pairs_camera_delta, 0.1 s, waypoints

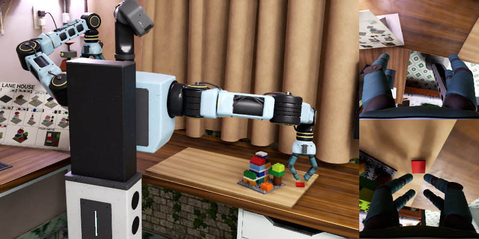R 446 208 1696, -5 100 8, 98 7 -18, 20, tips 19 -19 130, 19 16 129, -19 17 129, -19 -16 129. L -374 -198 1988, -2 96 27, 94 10 -32, 112, tips 19 66 131, 19 -66 131, -19 -66 131, -19 66 131. Base. Camera 1453, 1 -96 -27

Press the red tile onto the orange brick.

R: position x=+0 y=+19 z=+6 grip=+11 thumb thumb_x=+0 thumb_y=-4 thumb_z=+1 index index_x=+0 index_y=+7 index_z=+2 middle middle_x=+0 middle_y=+7 middle_z=+2 ring ring_x=+0 ring_y=-8 ring_z=+2 | L: position x=-1 y=+0 z=+0 rotation rx=+0.0 ry=+0.0 rz=+0.0 | base forward=+0 left=+0 turn_left=+0.0
